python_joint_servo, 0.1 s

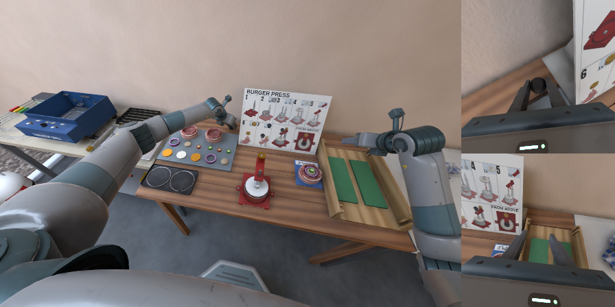R joints 28 39 -8 116 -147 89 22, 692 -396 191, 71 0 -71, -1 -100 0, 60. L joints 65 26 -74 66 -125 50 21, 870 155 52, 56 -22 -80, -37 -93 -1, 40. Torso joints 805. Base. Camera 134 13 666, 64 13 -76, 20 -98 0
right.servo_j([0.484, 0.675, -0.146, 2.022, -2.567, 1.552, 0.390])
right.gripper.move(0.060)
left.servo_j([1.141, 0.445, -1.288, 1.148, -2.187, 0.871, 0.371])
left.gripper.move(0.040)
torso.move(0.805)
base.move(0.000, 0.000, 0.000)

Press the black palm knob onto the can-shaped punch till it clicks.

right.servo_j([0.483, 0.675, -0.146, 2.022, -2.568, 1.551, 0.390])
left.servo_j([1.160, 0.596, -1.272, 1.396, -2.135, 0.945, 0.370])
left.gripper.move(0.030)
